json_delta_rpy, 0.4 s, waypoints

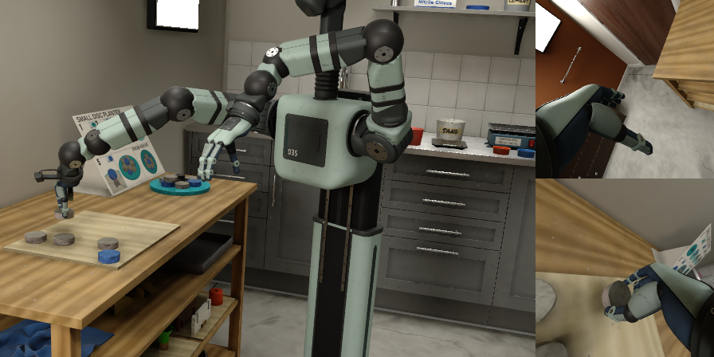R 563 -484 63, -1 0 -100, -32 -95 0, 30, tips 13 10 104, 12 68 105, 5 38 53, -8 35 48. L 516 85 278, 0 0 -100, -100 0 0, 81, tips 13 10 103, 18 -89 104, 3 -89 105, -11 -90 102. Base. Camera 1334 951 549, -73 -65 -23, -68 73 6

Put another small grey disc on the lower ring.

{"right": {"position": {"x": -81.8, "y": -35.9, "z": 25.2}, "rotation": {"roll": 0.0, "pitch": 0.0, "yaw": -8.8}, "grip": 0.19, "thumb": {"thumb_x": 0.9, "thumb_y": 18.4, "thumb_z": -2.9}, "index": {"index_x": 1.9, "index_y": -17.9, "index_z": -2.8}, "middle": {"middle_x": 0.0, "middle_y": 0.4, "middle_z": -0.3}, "ring": {"ring_x": 0.0, "ring_y": 1.4, "ring_z": -1.2}}, "left": {"position": {"x": -0.7, "y": 0.4, "z": 0.2}, "rotation": {"roll": -0.1, "pitch": -0.1, "yaw": 0.0}}}
